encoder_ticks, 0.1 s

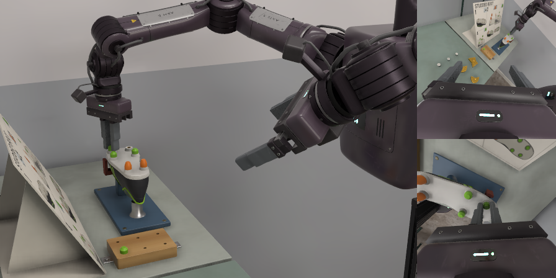R joints 120 47 -137 64 -78 28 68, 557 -462 151, 0 -1 -100, 56 -83 1, 16. L joints 65 82 -29 119 -66 36 -72, 457 205 376, 36 -75 -55, -72 -60 36, 110. Torso joints 724. Base. Camera 808 945 656, -32 -89 -33, -94 34 -1
3417,2580,490,2771,1163,2367,2817,16,2790,2983,1719,3397,1301,2453,1227,110,724,0,0,2048

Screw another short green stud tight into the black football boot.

3385,2597,556,2751,1126,2333,3085,0,2790,2982,1719,3397,1301,2453,1228,110,724,0,0,2048
